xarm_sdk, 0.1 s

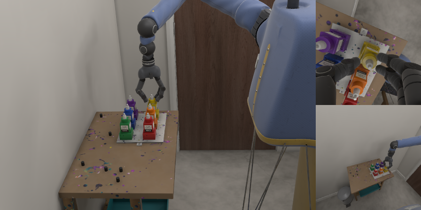R 616 -331 123, 0 0 -100, -95 -30 0, 35, tips 0 -30 177, 15 28 178, -15 28 178. Base. Camera 412 1325 946, 9 -88 -46, -100 -7 -6
arm.set_servo_cartesian([615.9, -330.5, 123.3, 179.9, 0.2, -72.3])
arm.set_gripper_position(197)
arm.move_thumb(0.0, -29.7, 177.0)
arm.move_index(15.2, 28.2, 178.0)
arm.move_middle(-15.2, 28.0, 178.0)
base.move(0.0, 0.0, 0.0)

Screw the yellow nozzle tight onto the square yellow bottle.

arm.set_servo_cartesian([615.3, -329.9, 123.8, 180.0, 0.1, -47.8])
arm.set_gripper_position(198)
arm.move_thumb(0.0, -29.8, 177.0)
arm.move_index(15.2, 28.2, 177.9)
arm.move_middle(-15.2, 27.8, 177.9)
